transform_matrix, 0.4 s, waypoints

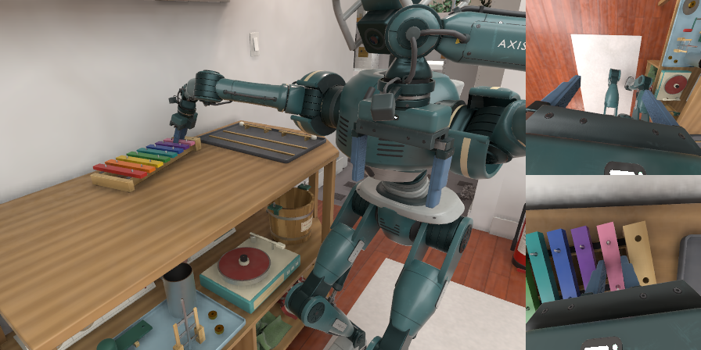R 211 -807 56, 17 -38 -91, -91 -41 0, 27. L 364 203 250, 0 0 -100, 0 -100 0, 110. Base. Camera 802 433 476, -58 -71 -41, -76 65 -4
right matrix: 0.377 -0.910 0.172 0.211 -0.827 -0.414 -0.380 -0.807 0.417 0.001 -0.909 0.056; gripper: 0.027
left matrix: 1.000 0.001 0.000 0.364 0.001 -1.000 -0.001 0.203 0.000 0.001 -1.000 0.250; gripper: 0.110
base: 0.000 0.000 0.000

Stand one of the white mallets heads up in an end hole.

right matrix: 0.377 -0.910 0.171 0.211 -0.827 -0.414 -0.379 -0.807 0.416 0.001 -0.909 0.057; gripper: 0.042
left matrix: 1.000 0.001 0.000 0.364 0.001 -1.000 0.000 0.202 0.000 0.000 -1.000 0.250
